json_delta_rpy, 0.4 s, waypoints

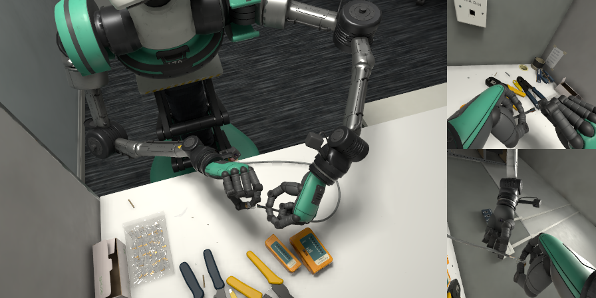R 602 82 168, 97 8 -23, 15 55 82, 0, tips 19 36 106, 19 54 107, 6 45 62, -10 43 56, -22 42 51. L 599 116 134, -29 -75 -59, -96 24 16, 0, tips 18 -37 107, 19 -51 108, 7 -45 62, -10 -43 55, -22 -42 51. Camera 842 19 791, -54 6 -84, 24 97 -9

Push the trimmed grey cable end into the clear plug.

{"right": {"position": {"x": -0.2, "y": -0.2, "z": 0.0}, "rotation": {"roll": 0.1, "pitch": 0.0, "yaw": 0.0}, "thumb": {"thumb_x": 0.9, "thumb_y": 6.2, "thumb_z": -3.0}, "index": {"index_x": 1.2, "index_y": -6.1, "index_z": -3.8}, "middle": {"middle_x": 0.0, "middle_y": 0.1, "middle_z": 0.0}, "ring": {"ring_x": -0.2, "ring_y": 0.0, "ring_z": 0.0}, "little": {"little_x": 0.5, "little_y": -0.4, "little_z": 0.3}}, "left": {"position": {"x": 2.7, "y": -4.7, "z": 1.6}, "thumb": {"thumb_x": 1.0, "thumb_y": -9.0, "thumb_z": -5.2}, "index": {"index_x": 2.0, "index_y": 9.0, "index_z": -6.1}, "middle": {"middle_x": 0.0, "middle_y": 0.1, "middle_z": 0.4}, "ring": {"ring_x": -0.2, "ring_y": -0.3, "ring_z": -0.2}, "little": {"little_x": 0.7, "little_y": 0.9, "little_z": 0.6}}}
